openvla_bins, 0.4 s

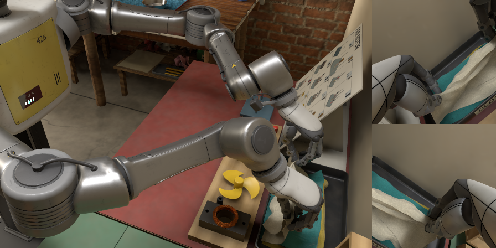R 225 193 697, 4 75 66, 93 21 -29, 0, tips 17 41 135, 26 54 136, 8 57 137, -11 52 132. L 276 85 828, -1 81 58, -86 -31 41, 0, tips 18 -48 132, 24 -62 135, 7 -62 133, -11 -59 132. Base. Camera 677, 1 -78 -63

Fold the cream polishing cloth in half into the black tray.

136 140 133 129 126 130 0 128 128 128 128 128 128 128 128 128 128 128 128 137 143 134 127 129 130 0 128 128 128 128 128 128 128 128 128 128 128 128 128 128 128
